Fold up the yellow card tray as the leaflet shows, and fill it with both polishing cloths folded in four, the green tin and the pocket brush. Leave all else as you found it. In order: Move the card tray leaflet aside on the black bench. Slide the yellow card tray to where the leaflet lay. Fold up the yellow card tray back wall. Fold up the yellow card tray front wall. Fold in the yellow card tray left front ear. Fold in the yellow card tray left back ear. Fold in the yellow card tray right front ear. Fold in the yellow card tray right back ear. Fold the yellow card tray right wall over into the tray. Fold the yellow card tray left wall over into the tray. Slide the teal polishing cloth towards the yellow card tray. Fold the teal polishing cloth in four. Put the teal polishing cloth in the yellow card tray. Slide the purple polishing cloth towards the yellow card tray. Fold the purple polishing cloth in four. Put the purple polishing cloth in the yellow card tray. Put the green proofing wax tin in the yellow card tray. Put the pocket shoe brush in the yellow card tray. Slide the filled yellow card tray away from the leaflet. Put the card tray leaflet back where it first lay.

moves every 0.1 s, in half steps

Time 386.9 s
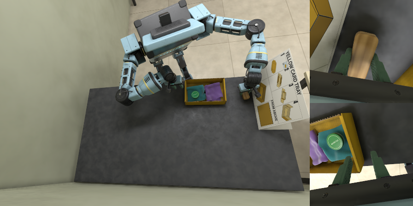C565 R486777390524597497404524511040e400738367 L595802376500600500401500489039e610732450

L500484500
L498472502
L496462501e500476502
L496444501e499472504
L492430500e499472506
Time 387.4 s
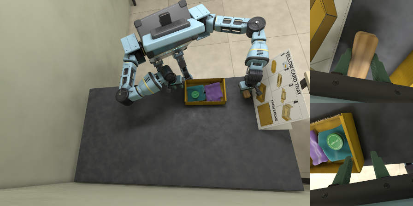C565 R486777390524597497404524511040e400738367 L594793376500600500401500489039e610728451

L485426501
L475430503500502500500
L454448506502504500500
L437466509500504500500
L428484511500504500500
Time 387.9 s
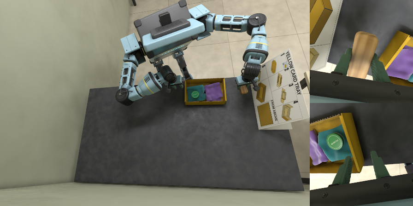C565 R486777390524597498404524511040e400738367 L585777377501600500400501491039e609722450

L426496510500504502500
L424502510502506502500e486488479
L422502509502506500500
L422500511500504500500
L424500512500504500500
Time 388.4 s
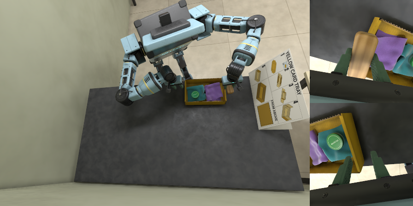C565 R486777390524597498404524511040e400738367 L564777380500600500400500495039e606719445

L424500512500506500500
L424500510500506502500
L424500512500504502500
L424506512500504500500e471488465
L430520509500506500500
